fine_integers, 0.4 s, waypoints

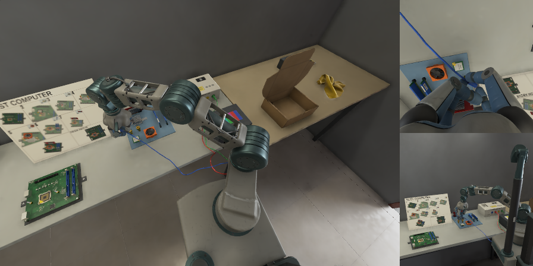R 516 364 122, 9 9 -99, 69 72 13, 0, tips 0 28 121, 10 0 154, 0 45 157, -10 0 155. Base. Camera 8 143 732, 54 -16 -82, -28 -96 0
51635,36375,12236,11499,28664,1874,0,0,2800,12098,1021,0,15439,0,4463,15724,-1045,0,15457,0,0,0

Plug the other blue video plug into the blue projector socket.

51653,36104,12587,11570,28643,1861,0,0,2803,12100,-530,0,14468,0,4445,15730,503,0,14485,-3,0,-1
